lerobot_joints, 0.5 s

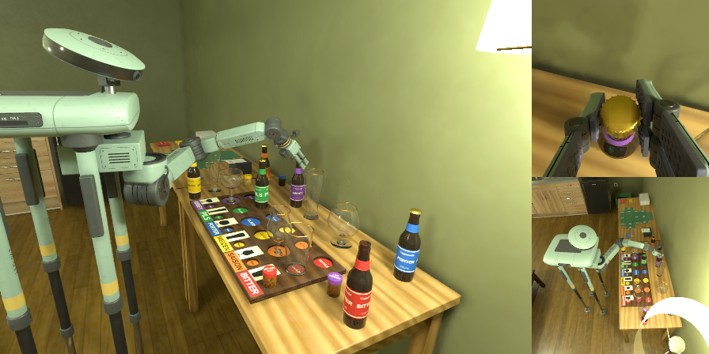R joints -67 96 72 97 118 80 -53, 866 234 215, 65 28 -71, 40 -92 0, 29. Torso joints 596. Base. Camera 309 -992 602, 29 90 -33, 95 -30 2
{"j1.pos": -67.0, "j2.pos": 95.7, "j3.pos": 72.2, "j4.pos": 96.6, "j5.pos": 118.1, "j6.pos": 79.7, "j7.pos": -53.1, "grip.pos": 24, "t1.pos": 596.2, "forward.pos": 0.0, "left.pos": 0.0, "turn_left.pos": 0.0}

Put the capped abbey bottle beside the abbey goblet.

{"j1.pos": -66.5, "j2.pos": 97.7, "j3.pos": 70.1, "j4.pos": 95.3, "j5.pos": 116.2, "j6.pos": 80.8, "j7.pos": -52.3, "grip.pos": 15, "t1.pos": 596.5, "forward.pos": 0.0, "left.pos": 0.0, "turn_left.pos": 0.0}
